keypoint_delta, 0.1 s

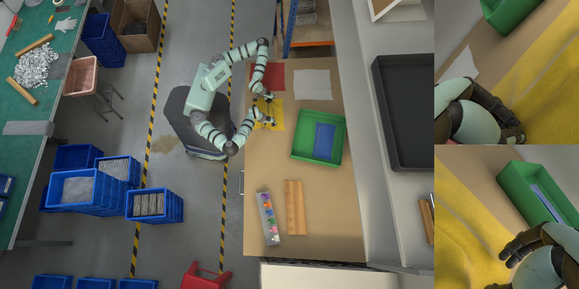R 143 1559 746, 0 100 0, 100 0 -9, 32, tips 13 17 104, 18 62 105, 4 62 105. L 159 1579 929, 0 100 0, -100 0 8, 0, tips 14 -29 104, 17 -40 104, 4 -34 104. Base. Camera 1592, -12 92 37, 99 13 0

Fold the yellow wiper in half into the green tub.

R500501500480500501520500497t500489500i500509500m500510500 L500502500499500501499500501t503469484i498518490m501507494 B500500500
